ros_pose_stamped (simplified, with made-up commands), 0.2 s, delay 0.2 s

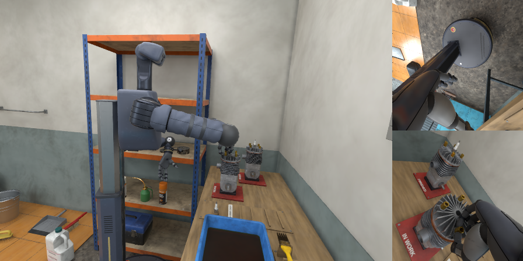R 520 81 254, 0 0 -100, 99 14 0, 4, tips 15 33 107, 19 59 109, 6 46 63, -10 43 56, -22 42 51. L 199 151 119, 26 -88 -40, 57 -20 80, 96, tips 15 12 123, 21 -106 124, 4 -106 125, -13 -107 122, -28 -104 102. Base. Camera 115 -969 602, 20 96 -18, 98 -19 5
right_pose: {position: {x: 0.5202, y: 0.0814, z: 0.2540}, orientation: {x: 0.657, y: 0.754, z: -0.001, w: 0.002}}
right_gripper: {position: 0.0043}
right_thumb: {thumb_x: 0.0152, thumb_y: 0.0330, thumb_z: 0.1068}
right_index: {index_x: 0.0188, index_y: 0.0591, index_z: 0.1091}
right_middle: {middle_x: 0.0062, middle_y: 0.0455, middle_z: 0.0626}
right_ring: {ring_x: -0.0104, ring_y: 0.0431, ring_z: 0.0557}
right_little: {little_x: -0.0220, little_y: 0.0419, little_z: 0.0508}
left_pose: {position: {x: 0.1989, y: 0.1507, z: 0.1190}, orientation: {x: 0.771, y: 0.326, z: -0.061, w: 0.543}}
left_gripper: {position: 0.0960}
left_thumb: {thumb_x: 0.0151, thumb_y: 0.0120, thumb_z: 0.1231}
left_index: {index_x: 0.0211, index_y: -0.1057, index_z: 0.1242}
left_middle: {middle_x: 0.0040, middle_y: -0.1062, middle_z: 0.1253}
left_ring: {ring_x: -0.0125, ring_y: -0.1069, ring_z: 0.1216}
left_little: {little_x: -0.0281, little_y: -0.1044, little_z: 0.1022}
base: {forward: 0.0000, left: 0.0000, turn_left: 0.000}

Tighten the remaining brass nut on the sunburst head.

right_pose: {position: {x: 0.5207, y: 0.0787, z: 0.2531}, orientation: {x: 0.564, y: 0.826, z: 0.000, w: 0.002}}
right_gripper: {position: 0.0120}
right_thumb: {thumb_x: 0.0167, thumb_y: 0.0287, thumb_z: 0.1070}
right_index: {index_x: 0.0177, index_y: 0.0670, index_z: 0.1081}
right_middle: {middle_x: 0.0062, middle_y: 0.0445, middle_z: 0.0685}
right_ring: {ring_x: -0.0099, ring_y: 0.0408, ring_z: 0.0600}
right_little: {little_x: -0.0215, little_y: 0.0403, little_z: 0.0555}
left_pose: {position: {x: 0.1988, y: 0.1494, z: 0.1192}, orientation: {x: 0.772, y: 0.326, z: -0.061, w: 0.542}}
base: {forward: -0.0001, left: 0.0000, turn_left: -0.001}
